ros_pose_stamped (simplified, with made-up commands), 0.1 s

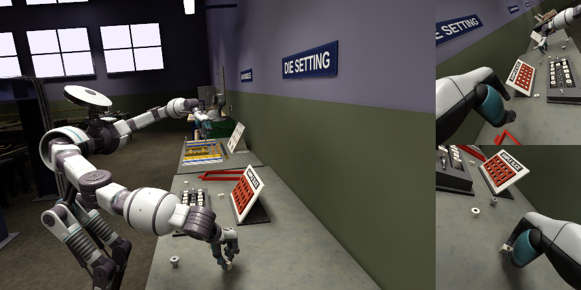R 910 -531 879, 3 4 -100, 55 83 5, 0, tips 21 44 153, 24 75 154, 9 54 85. L 687 295 1187, 15 -14 -98, -74 64 -20, 15, tips 22 -33 153, 23 -83 155, 9 -54 92. Base. Camera 1060 -1370 1497, -17 96 -22, 98 16 -8
right_pose: {position: {x: 0.9095, y: -0.5310, z: 0.8790}, orientation: {x: 0.288, y: 0.957, z: 0.023, w: 0.007}}
right_gripper: {position: 0.0000}
right_thumb: {thumb_x: 0.0208, thumb_y: 0.0439, thumb_z: 0.1526}
right_index: {index_x: 0.0238, index_y: 0.0747, index_z: 0.1544}
right_middle: {middle_x: 0.0089, middle_y: 0.0536, middle_z: 0.0855}
left_pose: {position: {x: 0.6865, y: 0.2948, z: 1.1866}, orientation: {x: -0.416, y: 0.904, z: -0.094, w: 0.039}}
left_gripper: {position: 0.0154}
left_thumb: {thumb_x: 0.0218, thumb_y: -0.0326, thumb_z: 0.1530}
left_index: {index_x: 0.0231, index_y: -0.0830, index_z: 0.1550}
left_middle: {middle_x: 0.0087, middle_y: -0.0539, middle_z: 0.0924}
base: {forward: 0.0000, left: 0.0000, turn_left: 0.000}

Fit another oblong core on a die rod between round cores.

right_pose: {position: {x: 0.9019, y: -0.5146, z: 0.9058}, orientation: {x: 0.278, y: 0.960, z: 0.023, w: 0.007}}
right_gripper: {position: 0.0005}
right_thumb: {thumb_x: 0.0224, thumb_y: 0.0564, thumb_z: 0.1486}
right_index: {index_x: 0.0258, index_y: 0.0618, index_z: 0.1505}
right_middle: {middle_x: 0.0089, middle_y: 0.0537, middle_z: 0.0821}
left_pose: {position: {x: 0.6862, y: 0.2947, z: 1.1869}, orientation: {x: -0.416, y: 0.904, z: -0.094, w: 0.039}}
left_gripper: {position: 0.0155}
left_thumb: {thumb_x: 0.0219, thumb_y: -0.0324, thumb_z: 0.1531}
left_index: {index_x: 0.0230, index_y: -0.0824, index_z: 0.1549}
left_middle: {middle_x: 0.0087, middle_y: -0.0540, middle_z: 0.0926}
base: {forward: 0.0000, left: 0.0001, turn_left: 0.000}
